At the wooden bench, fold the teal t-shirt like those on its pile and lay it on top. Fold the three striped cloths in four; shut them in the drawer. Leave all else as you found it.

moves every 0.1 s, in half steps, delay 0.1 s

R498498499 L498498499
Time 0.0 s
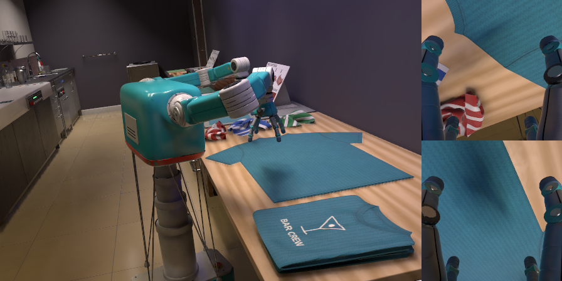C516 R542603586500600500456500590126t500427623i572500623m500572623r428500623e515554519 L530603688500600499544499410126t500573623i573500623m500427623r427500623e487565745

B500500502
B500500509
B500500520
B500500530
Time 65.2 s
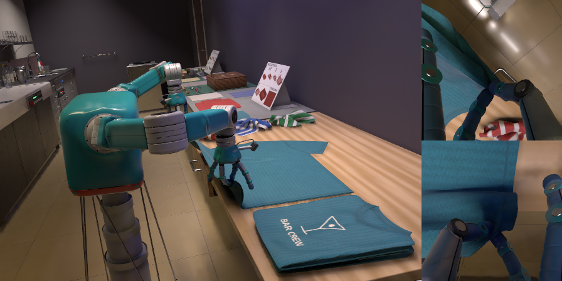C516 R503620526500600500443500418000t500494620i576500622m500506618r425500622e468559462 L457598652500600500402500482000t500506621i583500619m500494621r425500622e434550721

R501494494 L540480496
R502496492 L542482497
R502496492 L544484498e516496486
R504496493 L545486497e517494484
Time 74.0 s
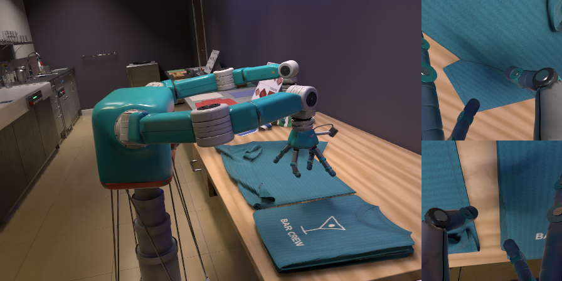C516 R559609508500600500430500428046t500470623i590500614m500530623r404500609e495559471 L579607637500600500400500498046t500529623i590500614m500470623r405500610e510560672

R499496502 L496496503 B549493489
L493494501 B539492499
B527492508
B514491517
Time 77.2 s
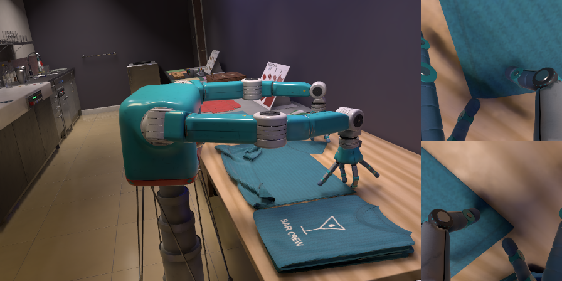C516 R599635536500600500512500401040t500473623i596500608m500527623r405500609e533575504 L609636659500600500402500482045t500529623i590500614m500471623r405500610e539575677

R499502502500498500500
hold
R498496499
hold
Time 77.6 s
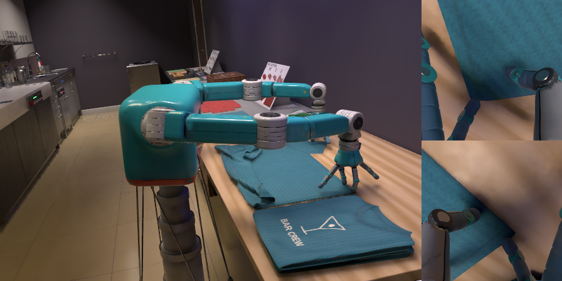C516 R599636536500600500513500401040t500473623i596500608m500527623r405500609e533576505 L609637659500600500402500482045t500529623i590500614m500471623r405500610e539576676

R498500499 L498500499
R500502500 L498504499
R499504502 L498508499
R497504501 L499508502
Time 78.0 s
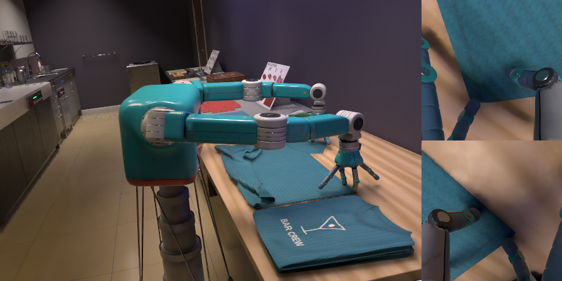C516 R599637536500600500513500401040t500473623i596500608m500527623r405500609e533576505 L609638659500600500402500482045t500529623i590500614m500471623r405500610e539576676

R497506501 L499506502
R498506499 L498506499
hold
R497504501500500500500
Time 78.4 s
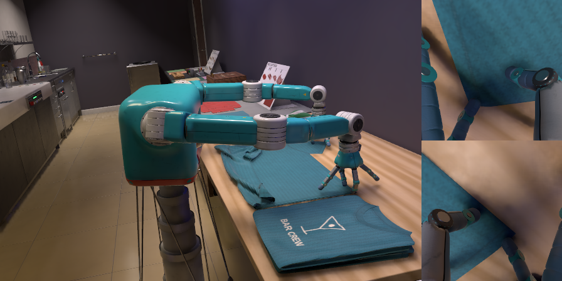C516 R599638536500600500513500401040t500473623i596500608m500526622r405500609e533577505 L609640659500600500402500482045t500529623i590500614m500471623r405500610e539577675

hold
hold
Rm500501501
Lt500499499
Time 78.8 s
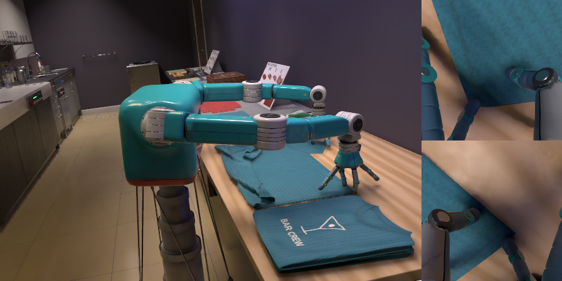C516 R599638536500600500513500401040t500473623i596500608m500527622r405500609e533577505 L609640659500600500402500482045t500529623i590500614m500471623r405500610e539577675

L500498500
hold
hold
R497502501m500501502 L500500500
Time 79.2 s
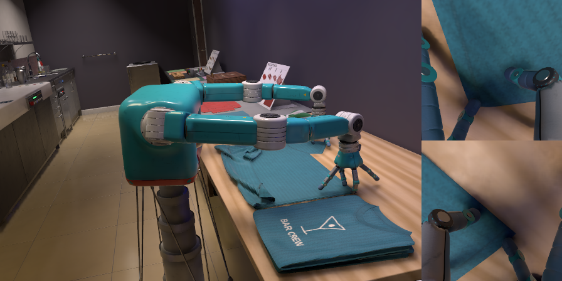C516 R599638536500600500513500401040t500473623i596500608m500527623r405500609e533577505 L609640659500600500402500482044t500528623i590500614m500471623r405500610e539577675

R497498501 L500502500t500500501
hold
hold
L498502499m500499501
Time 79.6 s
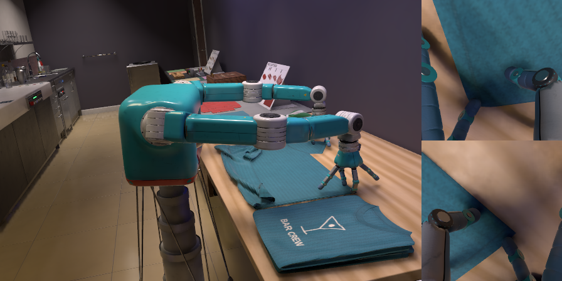C516 R599637536500600500513500401040t500473623i596500608m500527624r405500609e533577505 L609640659500600500402500482044t500529623i590500614m500472623r405500610e539578675

hold
Rm500501500 Lt500501500
R498500499
R498498499
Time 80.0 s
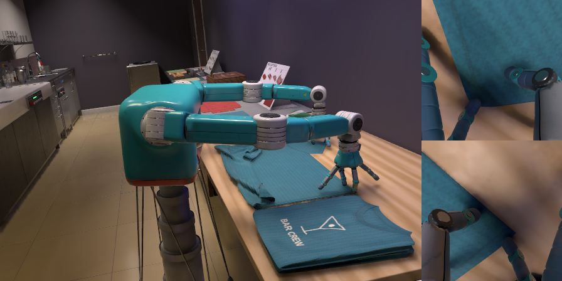C516 R599637536500600500513500401040t500473623i596500608m500527624r405500609e533577505 L609640659500600500402500482044t500529623i590500614m500472623r405500610e539578675

Rm500501500 Lm500498501
hold
hold
R499498502t500503499m500496499r499500499 L496502498t500497499i506500495m500504499r499500499
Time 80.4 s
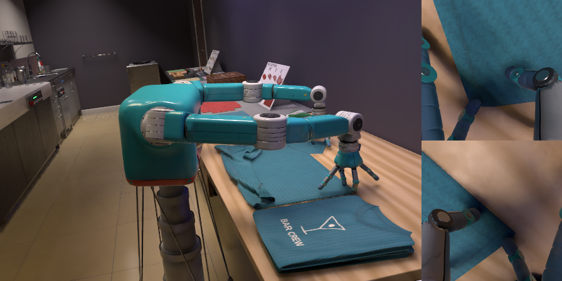C516 R599637536500600500513500401040t500473623i596500608m500527623r405500609e533577505 L609640659500600500402500482044t500529623i590500614m500472623r405500610e539578675

R498498504t500509497i497500503m500487495r501500500 L494502499t500489496i505500496m500515495r501500500
R498498504t500517493i495500504m500475489r503500502 Lt500479491i502500498m500529486r503500502
R498498504t500523487i495500504m500467479r504500504 L495500502t500472484i497500502m500537475r504500504
R498498504t500522487i495500504m500470479r504500503 L494496499t500478487i494500504m500529479r504500503
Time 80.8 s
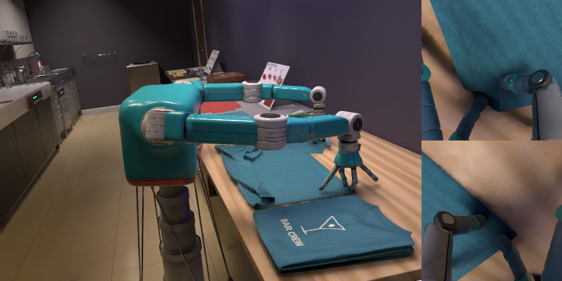C516 R599638537500600500513500401011t500486619i593500611m500510617r409500613e533577505 L609641659500600500402500482010t500514617i593500612m500491615r409500613e539578676

R498498504t500511494i495500504m500486491r505500504 L494496499t500488495i495500504m500514492r504500503
R497498505t500488509i505500496m500517512r494500494 L494496499t500490496i494500504m500511495r504500503
R498498504t500490506i505500496m500511509r493500494 L494498499t500487493i494500504m500514491r504500503
R498498504t500501501i501500499m500501503r497500497 Lt500487493i494500504m500514492
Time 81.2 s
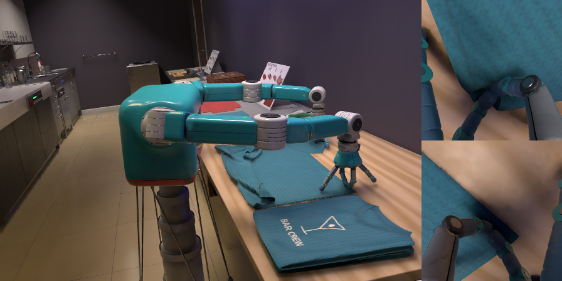C516 R598638538500600500513500401003t500489620i592500612m500505617r410500614e533577505 L608641658500600500402500482000t500509618i586500616m500498613r413500616e538578678

R498496504t500501502i503500497m500504504r495500496 L495498502t500490497i494500503m500509497
R498496504t500502502 L493496501t500494499i495500503m500505500
R498496504t500500503m500504504 Lt500495499m500504500
R498498504t500504500i501500499m500500499r501500500 L494498499t500497500i496500502m500503500
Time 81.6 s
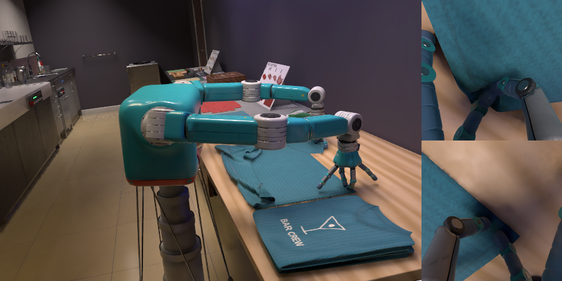C516 R598638538500600500513500401009t500488622i595500609m500511622r404500608e533577506 L607641658500600500402500482000t500506619i580500620m500498617r416500618e538578680

R498498504t500510496i497500503m500490494r503500503 L494498499t500503504i517500488m500493506r488500491
R498498504t500516491i496500504m500480487r505500504 L494498499t500503503i517500488
R498498504t500517488i495500504m500477484r505500504 Li515500489
Rt500513491i495500504m500482487r505500504 Lt500504502m500497502r494500495
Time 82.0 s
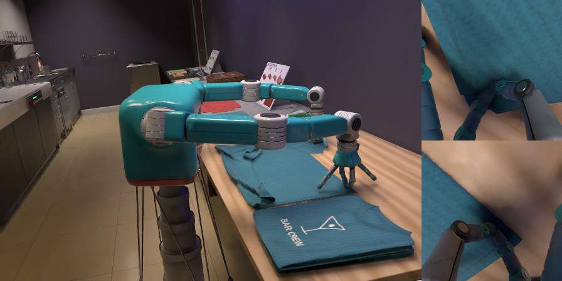C516 R598638539500600500513500401000t500496620i594500610m500505619r406500610e533577506 L606640658500600500402500482000t500507622i590500614m500494622r409500613e538577681

Rt500495503i504500497m500506505r496500496 L497500501m500496501r497500497
Rt500499501i504500496m500502502r496500497 Lt500499502m500501502
Rt500509494i500500499m500488493r499500500 Lt500497501m500503501
Rt500502502i503500498m500500503r497500498 Lt500497501
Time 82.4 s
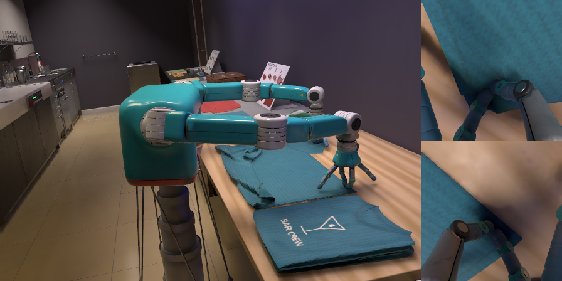C516 R598638539500600500513500401000t500494621i594500611m500506620r406500610e533577506 L606640658500600500402500482000t500506623i596500609m500494623r405500609e538577681

L497502501t500495500m500506502
Rt500502502m500500503 Lt500495500m500506502
Rt500505500m500496501 Lt500495499m500506500
Rm500494502 Lt500485490i498500502m500522488r502500502
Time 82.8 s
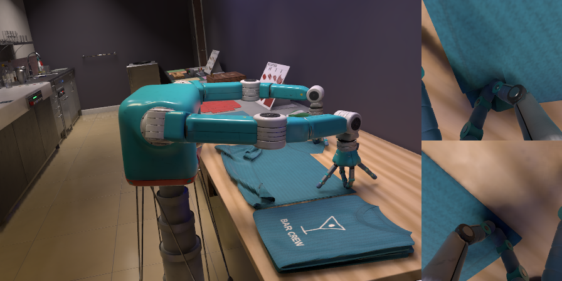C516 R598638539500600500513500401000t500496624i596500609m500507623r405500609e533577506 L606639658500600500402500482000t500506625i596500609m500497626r404500609e538577681

Rt500505499m500493501 Lt500473480i495500504m500538471r504500504
Rt500509495m500485494 Lt500467471m500547454r505500504
Rt500523485i496500503m500471478r502500502 Li495500504r505500504
Rt500532473i495500504m500459459r505500504 Li495500504r505500504
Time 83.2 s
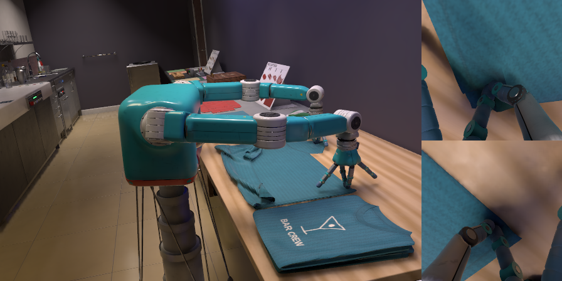C516 R598637539500600500513500401000t500495625i596500609m500503626r404500609e533577506 L606639658501600500402501482000t500504624i592500612m500498626r408500612e538577681

Rt500534470i495500504m500457454r507500506 Lt500469473i495500504r505500504
Rt500532471i495500504 Li494500504m500546453r506500504
Rt500531473i495500504r505500504 Li494500504r506500504
Ri494500504r505500503 Li494500504
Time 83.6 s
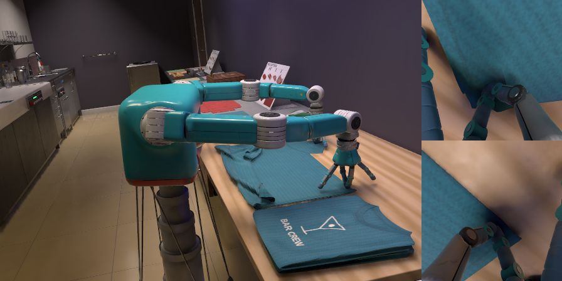C516 R598637539500600500513500401000t500499623i590500613m500504626r410500614e533577506 L606639658501600500402501482000t500504624i586500617m500498626r414500617e538577681

Ri494500504 Li494500503r504500503
Ri494500504r502500502 Li496500502
Ri494500503r505500503 Lr502500501
Ri494500503r506500503 Li497500501r498500499
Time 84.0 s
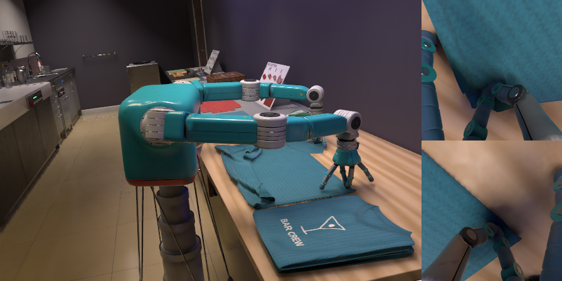C516 R598637539500600500513500401000t500499623i584500618m500504626r415500617e533577506 L606639658501600500402501482000t500504624i579500620m500498626r418500619e538577681

Rr504500502
Ri495500502r503500502 Li497500501
Ri496500502r504500502 Li498500501
Rr503500501
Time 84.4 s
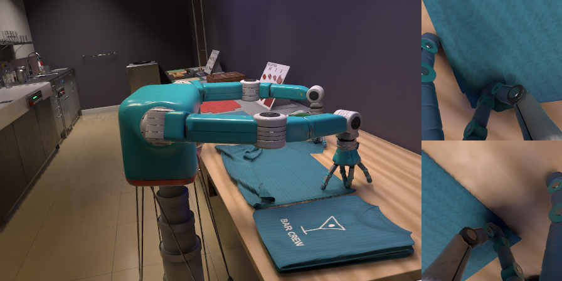C516 R598637539500600500513500401000t500499623i578500620m500504626r420500620e533577506 L606639658501600500402501482000t500504624i577500621m500498626r417500619e538577681

Rr501500500
Rr501500500
Rr502500501
Rr502500501
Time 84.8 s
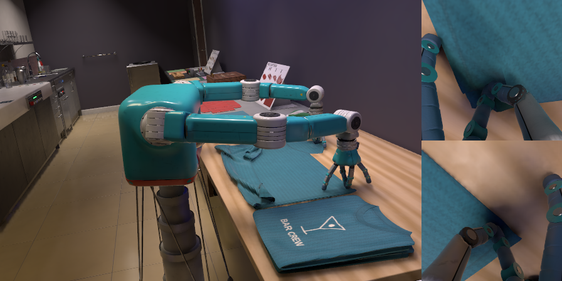C516 R598637539500600500513500401000t500499623i575500622m500504626r423500621e533577506 L606639658501600500402501482000t500504624i575500622m500498626r416500618e538577681

hold
hold
hold
hold
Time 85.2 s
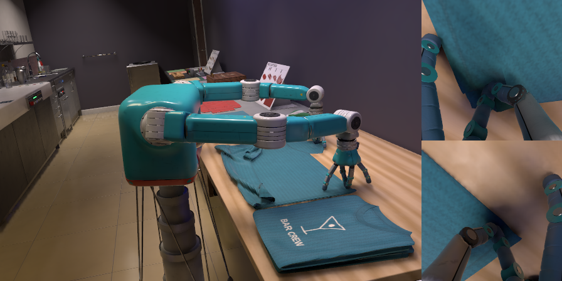C516 R598637539500600500513500401000t500499623i575500622m500504626r425500622e533577506 L606639658501600500402501482000t500504624i575500622m500498626r416500618e538577681

hold
hold
hold
hold
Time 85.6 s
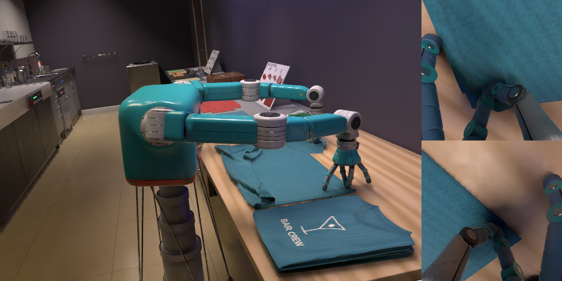C516 R598637539500600500513500401000t500499623i575500622m500504626r425500622e533577506 L606639658501600500402501482000t500504624i575500622m500498626r416500618e538577681

hold
hold
hold
hold
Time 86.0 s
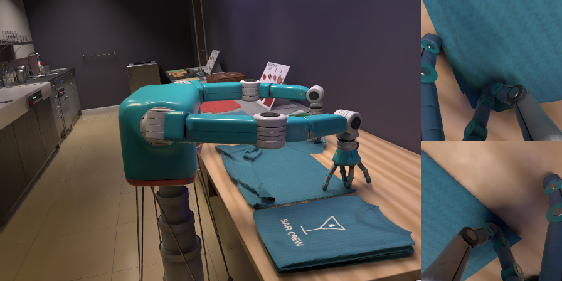C516 R598637539500600500513500401000t500499623i575500622m500504626r425500622e533577506 L606639658501600500402501482000t500504624i575500622m500498626r416500618e538577681

hold
hold
hold
hold
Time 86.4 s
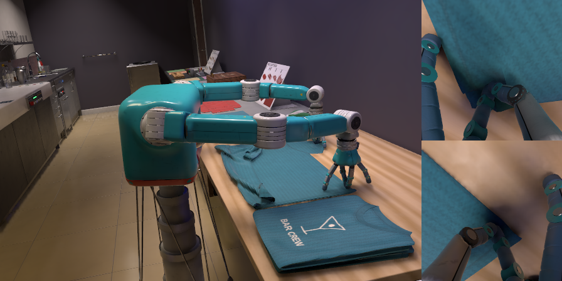C516 R598637539500600500513500401000t500499623i575500622m500504626r425500622e533577506 L606639658501600500402501482000t500504624i575500622m500498626r416500618e538577681

hold
hold
hold
hold
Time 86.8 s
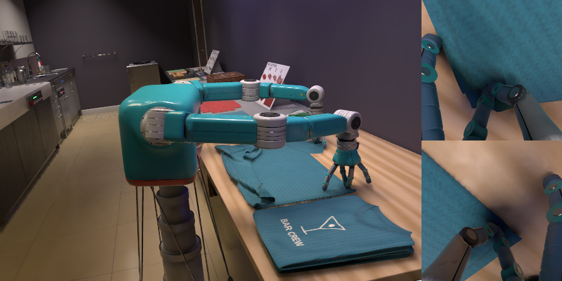C516 R598637539500600500513500401000t500499623i575500622m500504626r425500622e533577506 L606639658501600500402501482000t500504624i575500622m500498626r416500618e538577681

hold
hold
hold
hold
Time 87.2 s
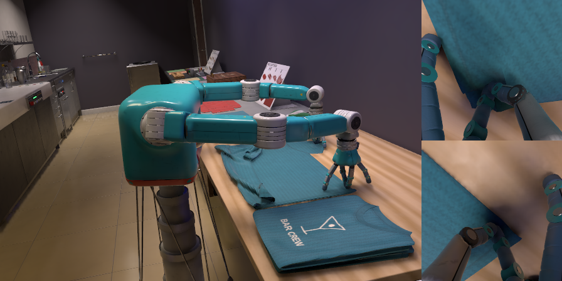C516 R598637539500600500513500401000t500499623i575500622m500504626r425500622e533577506 L606639658501600500402501482000t500504624i575500622m500498626r416500618e538577681

hold
hold
hold
hold
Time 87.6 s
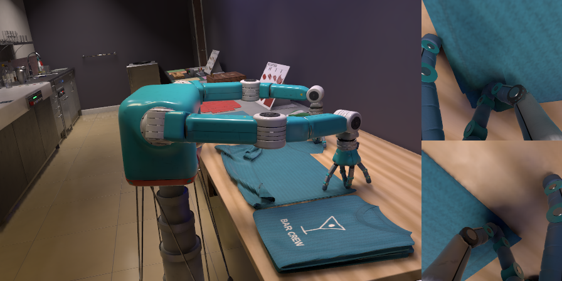C516 R598637539500600500513500401000t500499623i575500622m500504626r425500622e533577506 L606639658501600500402501482000t500504624i575500622m500498626r416500618e538577681

hold
hold
R499500502t500528475i501500500m500457457r499500499 L498502499t500471475i501500499m500545457r499500499
R500494500t500519485i508500496m500468474r492500496 L498496499t500479484i508500496m500532474r496500497
